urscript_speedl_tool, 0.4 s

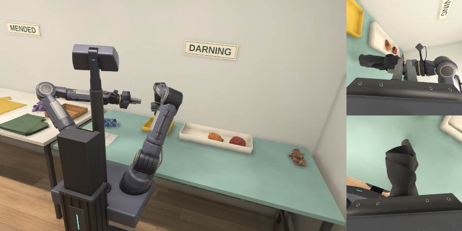R -46 613 1338, 4 100 4, 97 -4 23, 13. L -188 505 1369, 90 18 39, 28 -93 -24, 8. Base. Camera 861, 3 40 92, 100 -8 0

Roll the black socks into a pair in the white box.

speedl(in_tool([-0.029, -0.019, 0.019, 0.05, -0.05, 0.54]), a=5) # right
rq_move(235) # right
speedl(in_tool([0.000, 0.000, 0.000, 0.00, 0.00, 0.00]), a=5) # left
rq_move(235) # left
set_base([0.000, 0.000, 0.000])
